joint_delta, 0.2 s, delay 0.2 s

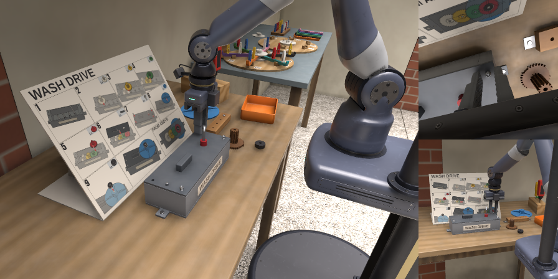R joints -23 37 92 0 51 23, 466 170 83, 0 0 -100, 0 -100 0, 21. Torso joints 496. Base. Camera 154 855 493, 33 -79 -51, -91 -41 4

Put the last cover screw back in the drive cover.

R502488498500513498501 B500500500
